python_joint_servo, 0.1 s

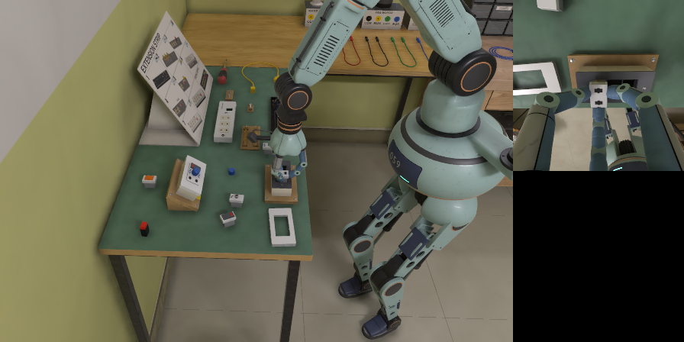R joints 4 29 116 1 26 137, 427 -35 868, 2 0 -100, -79 -62 -1, 21, tips 0 -19 146, 17 9 146, -15 9 146. Torso joints 284. Base. Camera 797 735 1628, -26 -70 -66, -94 34 2
arm.servo_j([0.075, 0.513, 2.023, 0.015, 0.460, 2.387])
arm.gripper.move(0.021)
arm.move_thumb(0.000, -0.019, 0.146)
arm.move_index(0.017, 0.009, 0.146)
arm.move_middle(-0.015, 0.009, 0.146)
torso.move(0.284)
base.move(0.000, 0.000, 0.000)

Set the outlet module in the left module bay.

arm.servo_j([0.076, 0.529, 2.020, 0.016, 0.448, 2.386])
arm.gripper.move(0.006)
arm.move_thumb(0.000, -0.006, 0.140)
arm.move_index(0.002, -0.002, 0.137)
arm.move_middle(-0.002, 0.002, 0.139)
